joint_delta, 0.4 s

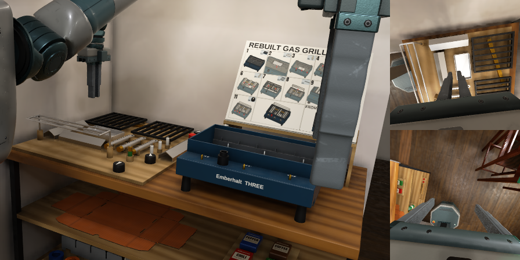R joints 116 19 -98 73 -66 98 -126, 668 -94 361, 0 0 -100, 0 -100 0, 128. L joints 152 55 61 98 59 61 19, -97 765 176, 0 -1 -100, 12 99 -1, 16. Torso joints 665. Base. Camera 644 -469 468, -26 92 -27, 95 29 8

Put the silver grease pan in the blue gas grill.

R500500500499500501499500 L479576561495575435449500 T499
